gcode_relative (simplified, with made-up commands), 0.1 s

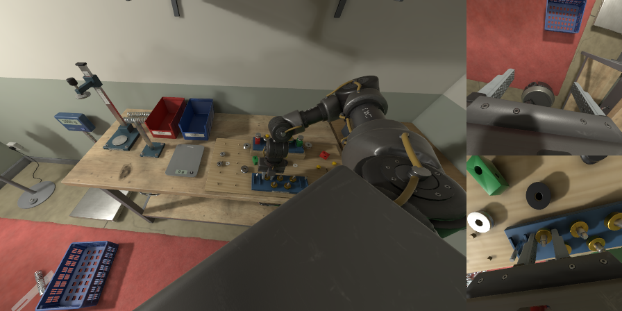R 338 -388 45, 1 0 -100, -62 -79 -1, 29. L 446 759 215, 1 0 -100, 79 -61 1, 110. Base. Head -32 52. Camera 89 -40 696, 54 -33 -78, -54 -84 -1

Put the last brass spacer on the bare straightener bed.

T1 G91 G1 X0.0 Y0.1 Z-0.3 A0.0 B0.0 C0.0 S44.0
